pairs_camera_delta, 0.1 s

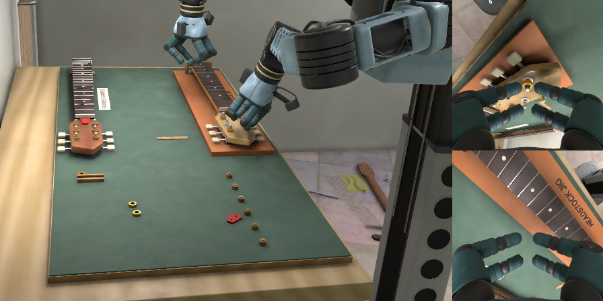R -95 -218 1665, -7 91 40, 84 27 -47, 13, tips 19 -15 109, 19 15 109, -19 14 109, -19 -14 109. L 32 -54 1419, -40 76 52, -46 33 -83, 14, tips 19 16 109, 19 -15 109, -19 -13 108, -19 13 109. Base. Camera 574, 7 -91 -40

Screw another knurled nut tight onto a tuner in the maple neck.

R: position x=+0 y=+0 z=+0 grip=-1 thumb thumb_x=+0 thumb_y=+0 thumb_z=+0 index index_x=+0 index_y=+0 index_z=+0 middle middle_x=+0 middle_y=+0 middle_z=+0 ring ring_x=+0 ring_y=+0 ring_z=+0 | L: position x=-1 y=+0 z=+1 grip=-1 thumb thumb_x=+0 thumb_y=+0 thumb_z=+0 index index_x=+0 index_y=+0 index_z=+0 middle middle_x=+0 middle_y=-2 middle_z=+0 ring ring_x=+0 ring_y=+1 ring_z=+0 | base forward=+0 left=+0 turn_left=+0.0
